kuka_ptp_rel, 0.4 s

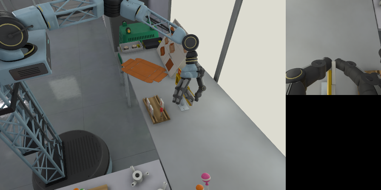R joints -18 87 -68 73 -135 -53 -28, 803 -360 162, -15 -55 -82, -98 15 8, 2, tips 0 -14 175, 30 99 175, 0 11 177, -30 94 177. Torso joints 693. Base. Camera 322 -916 844, 25 69 -68, 93 -37 -4

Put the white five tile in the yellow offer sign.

PTP_REL {A1 0.04, A2 0.07, A3 0.02, A4 -0.07, A5 0.02, A6 0.02, A7 0.03}
GRIP(0.0)
SET_thumb({thumb_x 0.0, thumb_y -10.3, thumb_z 5.1})
SET_middle({middle_x 0.0, middle_y 18.2, middle_z 9.3})
